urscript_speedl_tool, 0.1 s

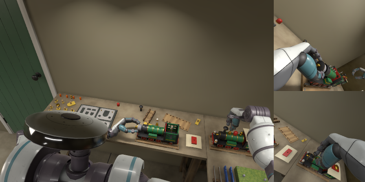R 558 858 711, 0 100 0, 20 0 98, 13, tips 22 41 153, 34 75 155, 9 74 154. L 6 1017 830, 98 0 -21, -21 0 -98, 42, tips 20 -26 153, 33 -89 154, 8 -89 154. Base. Camera 1115, 0 64 77, 100 -1 0

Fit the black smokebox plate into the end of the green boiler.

speedl(in_tool([0.000, 0.000, 0.000, 0.00, 0.00, 0.00]), a=5) # right
rq_move(228) # right
set_thumb([0.000, 0.000, 0.000]) # right
set_index([0.000, 0.000, 0.000]) # right
set_middle([0.000, 0.000, 0.000]) # right
speedl(in_tool([0.002, -0.001, 0.013, -0.06, 0.00, 0.00]), a=5) # left
rq_move(196) # left
set_thumb([0.000, 0.000, 0.000]) # left
set_index([0.000, 0.000, 0.000]) # left
set_middle([0.000, 0.000, 0.000]) # left
set_base([0.000, 0.000, 0.00])
